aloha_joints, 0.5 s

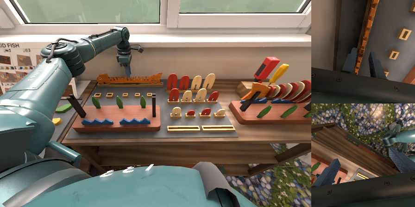R joints 143 83 -110 118 -68 115 -31, 312 -380 985, 1 0 -100, -94 35 -1, 110. L joints 92 38 -92 41 92 -90 -64, 607 412 819, 0 0 -100, -91 -41 0, 28. Torso joints 243. Base. Head 22 45. Camera 105 31 1173, 65 27 -71, 38 -93 0
[1.601, 0.664, -1.610, 0.708, 1.601, -1.578, -1.109, 0.25, 2.497, 1.445, -1.927, 2.058, -1.194, 2.004, -0.539, 1.00, 0.243, 0.000, 0.000, 0.000, 0.389, 0.784]

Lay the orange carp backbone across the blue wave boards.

[1.566, 0.655, -1.608, 0.697, 1.585, -1.537, -1.134, 0.25, 2.496, 1.444, -1.927, 2.058, -1.193, 2.004, -0.539, 1.00, 0.243, 0.000, 0.000, 0.000, 0.389, 0.784]
